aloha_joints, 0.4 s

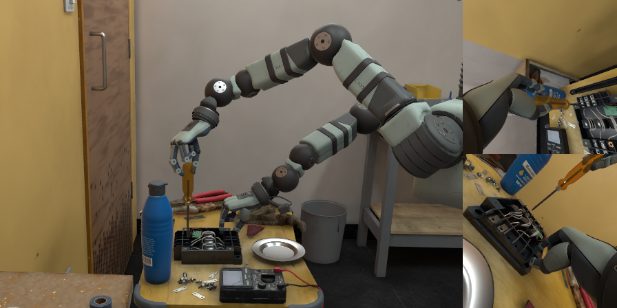R joints 88 -19 61 61 18 21 -58, 523 265 31, 22 22 -95, 64 70 31, 7, tips 13 25 104, 13 51 106, 6 38 53, -9 36 46. L joints 133 -5 -11 79 41 -43 34, 550 387 213, -19 7 -98, -29 -96 -2, 16, tips 12 -25 104, 20 -51 105, 5 -56 105, -9 -36 47. Torso joints 548. Camera -259 1230 566, 61 -75 -26, -77 -63 3
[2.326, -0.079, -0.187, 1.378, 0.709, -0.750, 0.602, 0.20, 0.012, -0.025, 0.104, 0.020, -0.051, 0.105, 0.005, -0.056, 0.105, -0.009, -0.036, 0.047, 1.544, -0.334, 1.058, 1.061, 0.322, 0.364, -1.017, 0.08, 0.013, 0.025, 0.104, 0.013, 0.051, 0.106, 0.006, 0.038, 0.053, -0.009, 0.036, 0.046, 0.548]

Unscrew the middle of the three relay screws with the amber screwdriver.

[2.623, 0.119, -0.234, 1.810, 0.194, -0.138, -0.073, 0.01, 0.013, -0.043, 0.098, 0.019, -0.047, 0.104, 0.004, -0.043, 0.100, -0.009, -0.036, 0.047, 1.537, -0.336, 1.053, 1.055, 0.316, 0.362, -1.020, 0.00, 0.015, 0.045, 0.097, 0.018, 0.026, 0.094, 0.005, 0.038, 0.053, -0.009, 0.036, 0.046, 0.548]
